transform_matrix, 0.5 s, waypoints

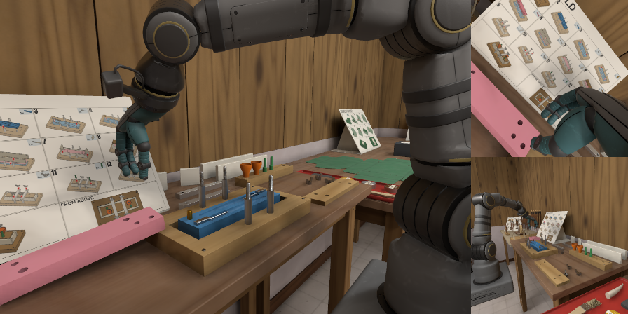R 430 270 141, 0 -2 -100, 100 -3 0, 29, tips 13 19 105, 21 60 106, 6 61 106. Base. Camera 31 473 238, 67 -72 -18, -74 -68 -1
matrix: 0.033 0.999 0.004 0.430 0.999 -0.033 -0.020 0.270 -0.020 0.005 -1.000 0.141; gripper: 0.029; thumb: 0.013 0.019 0.105; index: 0.021 0.060 0.106; middle: 0.006 0.061 0.106
base: 0.000 0.000 0.000

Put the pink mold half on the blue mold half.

matrix: 0.126 0.992 0.005 0.458 0.982 -0.124 -0.141 0.355 -0.139 0.023 -0.990 0.071; gripper: 0.072; thumb: 0.013 -0.003 0.105; index: 0.020 0.082 0.105; middle: 0.006 0.082 0.106
